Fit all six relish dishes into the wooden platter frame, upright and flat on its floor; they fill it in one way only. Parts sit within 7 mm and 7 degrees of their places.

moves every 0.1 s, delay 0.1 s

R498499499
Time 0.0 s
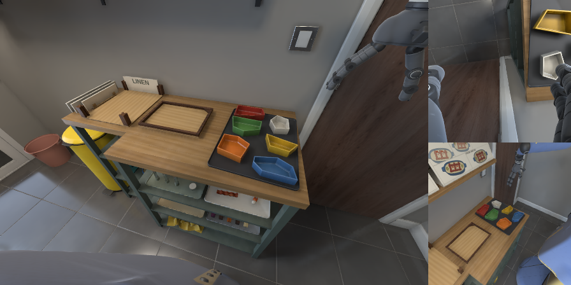C543 R612549362500600500412500547152t500408677i515590678m485590678e636451253 E527543

B498503505
R499498500 B491511517
B482522533
B474531548
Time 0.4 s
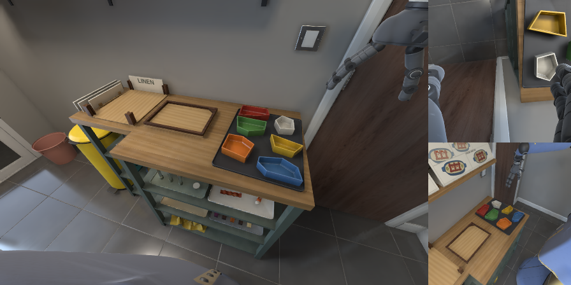C543 R612550362499600500412499547152t500408677i515590678m485590678e636451252 E527543

B467538560
B462543567
B461545570
B462544568
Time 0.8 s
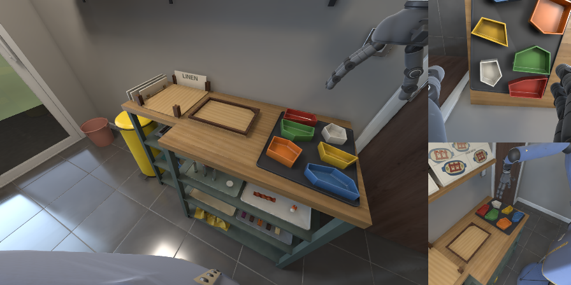C543 R612549362500600499412500547152t500408677i515590678m485590678e639451250 E527543

R501500499 B466540562
B472533552
B480524537
B489513520
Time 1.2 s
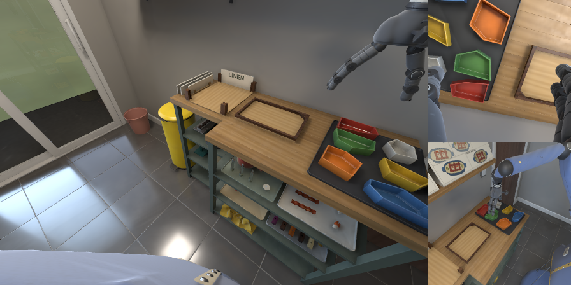C543 R613549361500600499412500547152t500408677i515590678m485590678e639451251 E527543

hold
hold
hold
hold
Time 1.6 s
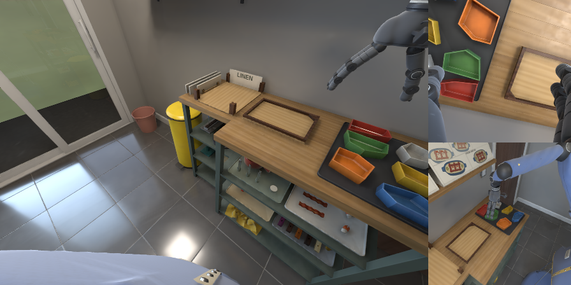C543 R613550362499600499412500547152t500408677i515590678m485590678e636452253 E527543

R495497500 B500500500
R498499499 E490497
E465491
E431483
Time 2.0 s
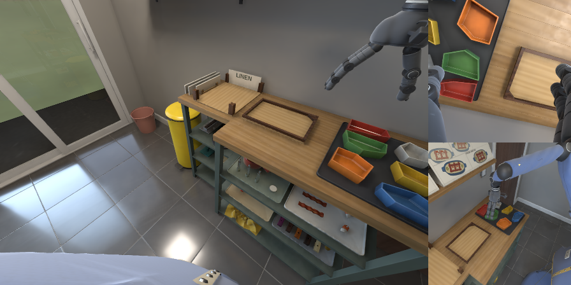C543 R610550364500600500411500546152t500408677i515590678m485590678e636451256 E526543

E401475
E385471
E389472
E412478
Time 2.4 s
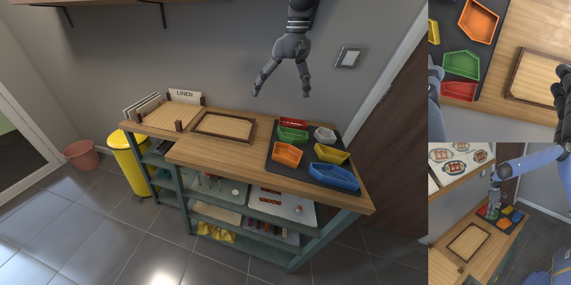C537 R550552396500600499400500508152t500408677i515590678m485590678e615454306 E503537

R499498499
hold
hold
hold
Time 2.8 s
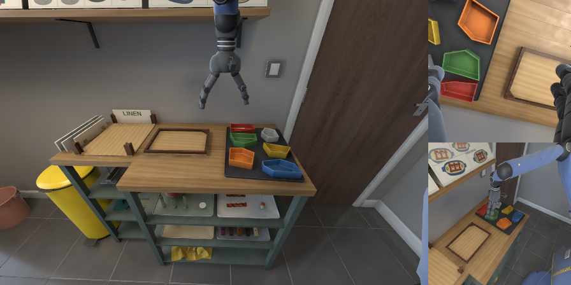C534 R509553403500600499401500484152t500408677i515590678m485590678e594455331 E490534

hold
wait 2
R504504500500495499500t500506500i500494500m500494500
R508509502500490499500t500512500i500488500m500488500
R511512503501487499500t500511500i500489500m500489500
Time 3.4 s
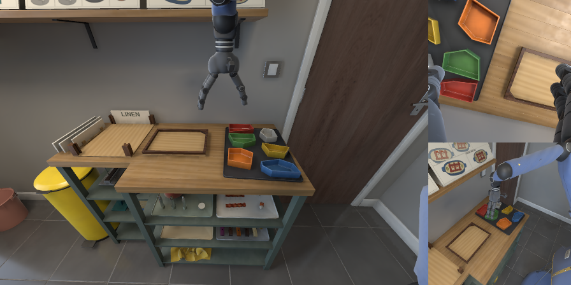C534 R509554404501600499402500481152t500410677i515589678m485589678e593455332 E489534

R512512503501485498500t500509499i500490499m500490499
R513513502501484498500t500507500i500489500m500489500
R512513502501483498500t500506500i500489500m500489500e505502500
R512513502501482498500t500506500i500488500m500488500e505501499
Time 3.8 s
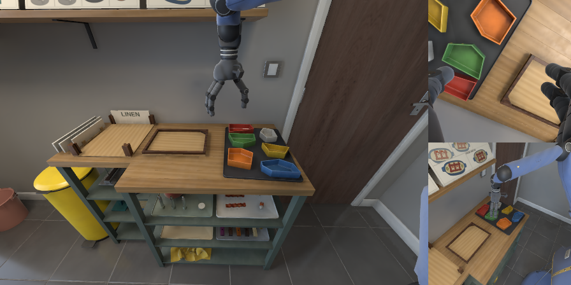C534 R514559405503600500408502460127t500423677i515573678m485573678e595456332 E489534

R512512502501482498500t500507500i500489500m500489500e506502499
R512513503502482499500t500507500i500489500m500489500e508503500
R513513503502482499500t500508500i500488500m500488500
R513513502502481498500t500509500i500488500m500488500
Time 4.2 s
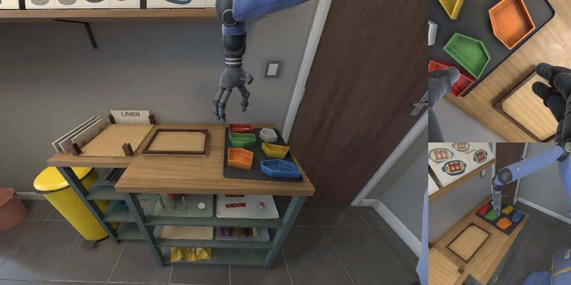C534 R520566407504600503422505438105t500432677i515559678m485559678e598456331 E489534

R512514502502480498500t500509500i500488500m500488500e514512505
R511513502502480499500t500509500i500488500m500488500e519519509
R512513503502481499500t500509500i500488500m500488500
R513514503502481499500t500509500i500488500m500488500
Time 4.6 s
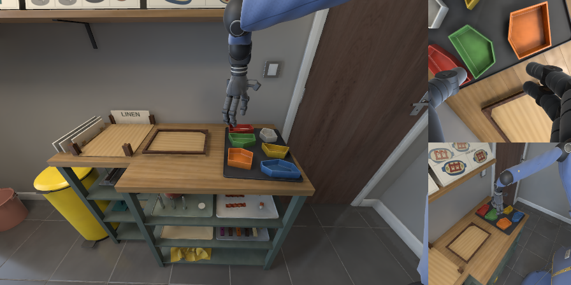C534 R526572408505600506443508418080t500442677i515545678m485545678e604460332 E489534

R511514502503480499500t500511500i500488500m500488500e519515504
R511514502503480499500t500511500i500487500m500487500e524522507
R512514502502481499500t500512500i500488500m500488500e522520505
R512514502502481500500t500512500i500494500m500494500e521519504
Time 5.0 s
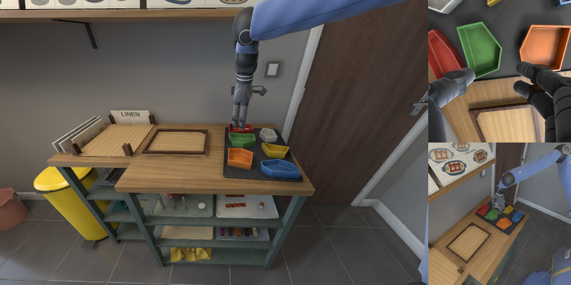C534 R531578410504599511470512405053t500455677i515530678m485530678e611466334 E489534

R511514502502481500500t500513500i500496500m500496500e525525506
R510515501502482500500t500513500e524524506
R510516501502482500500t500503499i500496499m500496499e521520502
R509515502503482500500t500509496i500491497m500491497e521522503
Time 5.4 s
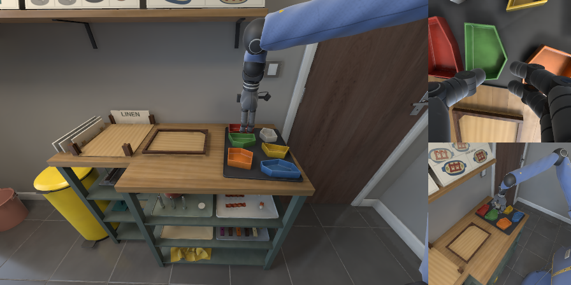C534 R536585411500599514497514401031t500470677i515523678m485523678e620474335 E489534

R508516502503483500500t500504499i500498499m500498499e523528505
R508517501502484500500t500511498i500495499m500495499e521526504
R507518501502485500500t500514496i500492497m500492497
R504515500502487501500t500498501i500505501m500505501e517522502
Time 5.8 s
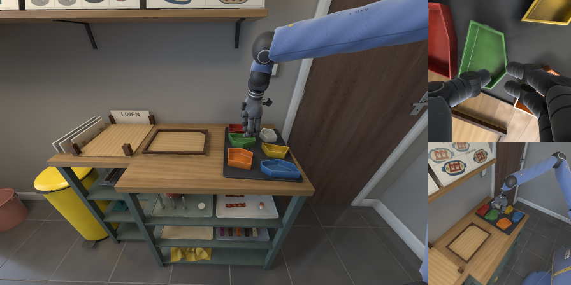C534 R540593412496599516522517404018t500478675i515518677m485518677e629483336 E489534

R502513499501489501500t500493503i500507502m500507502e517527505
R502507499501493500500e511520505
R500502500
hold
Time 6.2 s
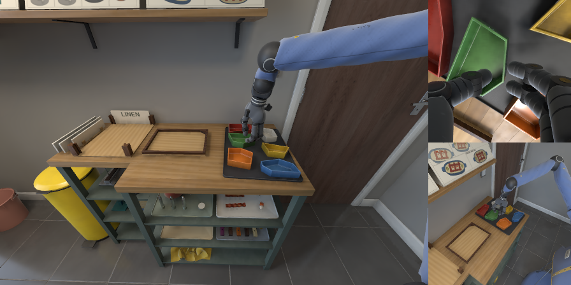C534 R541599412493598517537518409022t500477676i515521678m485521678e634492337 E489534

hold
hold
hold
R500498498
R499497498
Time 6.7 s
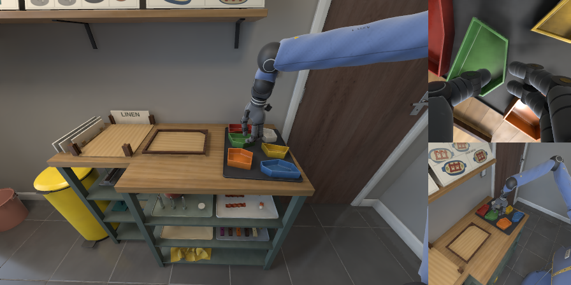C534 R541599413493598518537519409023t500476677i515522678m485522678e634492337 E489534

hold
hold
hold
R500506498t500505500i500495500m500495500
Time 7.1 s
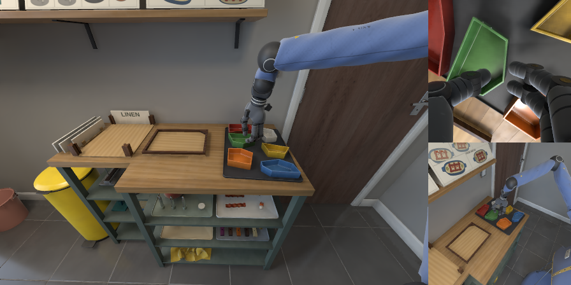C534 R541599413493598518537519409023t500476677i515522678m485522678e634492337 E489534

R500513497499500500500
R500518497t500505500i500495500m500495500
R499518499t500505500i500495500m500495500
R499516499t500505500i500495500m500495500
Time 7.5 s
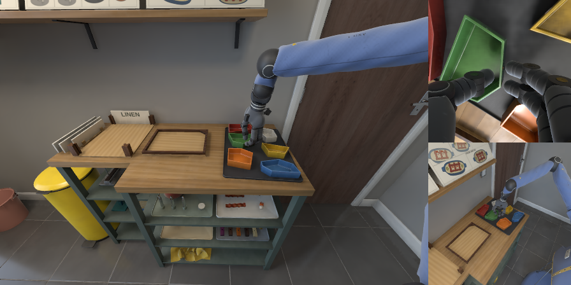C534 R541605412493598516537518409013t500481677i515517678m485517678e635494338 E489534

R500512498t500505500i500495500m500495500
R500505498t500505500i500495500m500495500
Rt500505500i500495500m500495500
Rt500500499i500495500m500495500
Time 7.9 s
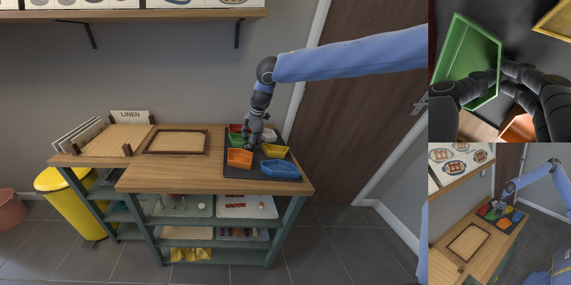C534 R541610412493598517537518409002t500487677i515511678m485511678e635497340 E489534

R499499499t500505497i500496498m500496498
Rt500515493i500490495m500489495
Rt500525487i500484491m500484491
Rt500526486i500482491m500482491
Rt500525487
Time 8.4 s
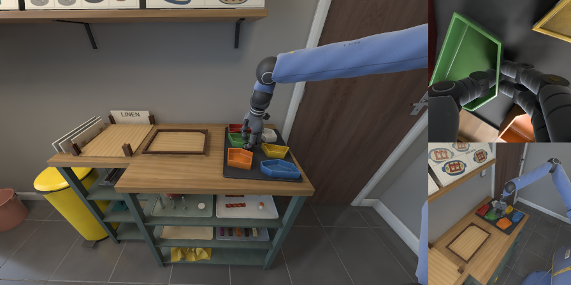C534 R541610412493598516537518409000t500488676i515509677m485509678e635497340 E489534

R499496499
R499489499e501496496
R499480499e501492494
R499471498501501500500e501489492
R496465498501503500500e498487494
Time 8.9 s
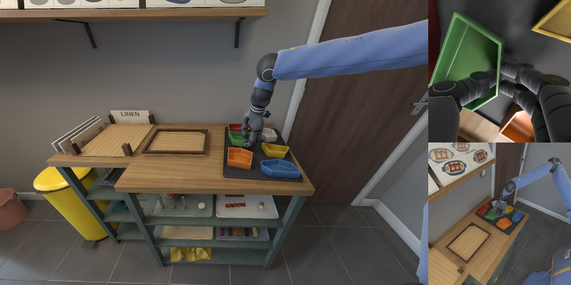C534 R541606412493598516537518409000t500489676i515510677m485509677e634495338 E489534

R482465498500511500500e485483502
R466468499500520500500e469480511
R452478499500525500500e455482520
R446488498501528500500e448485524
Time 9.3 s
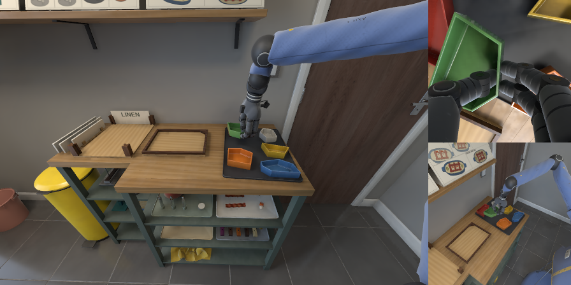C534 R534593412495598517522518404000t500489676i515510677m485509677e627487339 E489534

R444495498501529500500e443489527
R444497498500530500500e440493526
R445498498500531500500e437495524
R444498497501532500500e436498522
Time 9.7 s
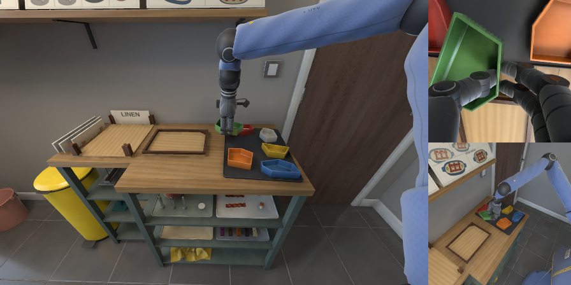C534 R512590412504598518481518404000t500489676i515510677m485509677e604481350 E489534

R445498498501531500500e437500520
R445499497501530500500e434496514
R447499498501529500500e432489505
R447499498501527500500e429484497
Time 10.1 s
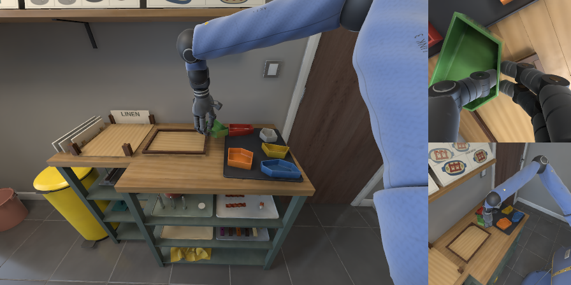C534 R489590412511598514440518422000t500489676i515509677m485509677e576479358 E489534

R450501498501524500500e432484493
R456505498501521500500e440493495
R469509499501516500500e460505502
R483512500500511501500e479512507
